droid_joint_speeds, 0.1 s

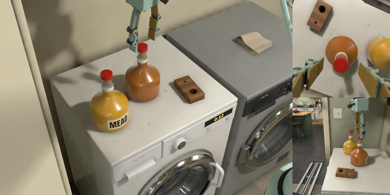R joints -5 28 105 1 42 -10, 771 73 262, 8 2 -100, -26 97 0, 90. Torso joints 154. Camera -151 669 1020, 60 -40 -69, -55 -83 0

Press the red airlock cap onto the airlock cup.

[0.00, -0.26, 0.06, 0.00, 0.20, 0.01, 0.49, 0.000]
